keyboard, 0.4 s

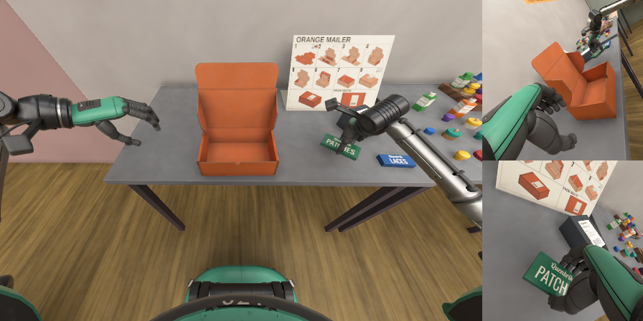R 345 402 381, 0 100 1, 57 -1 82, 53, tips 15 12 124, 21 80 125, 4 81 125, -13 80 122, -27 90 109. L -254 294 317, 36 90 22, -78 43 -46, 52, tips 15 -13 124, 21 -80 125, 4 -80 125, -12 -81 122, -27 -83 110. Base. Head 0 43. Camera 1255, 0 79 61, 100 0 0

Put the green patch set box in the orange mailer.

R> a72 r30 s26 q8 x15
